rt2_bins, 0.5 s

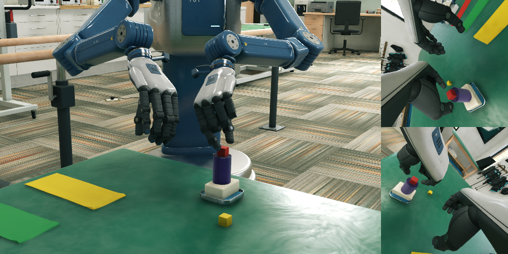R 902 -269 678, 12 -18 -98, 86 50 1, 90, tips 21 11 177, 30 122 178, 5 122 178, -18 123 173, -39 126 155. L 893 -76 648, 24 28 -93, -76 64 0, 31, tips 21 -31 176, 21 -102 178, 9 -64 98, -14 -56 87, -31 -56 78. Camera 2164 -362 1025, -96 15 -25, 15 99 1

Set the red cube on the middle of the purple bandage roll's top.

0 128 128 128 128 128 128 86 128 128 128 128 128 128 128 128 128 128 128 128 128 128 128 92 174 171 128 128 128 146 128 141 128 128 115 128 128 130 132 128 129 130 127 127 131
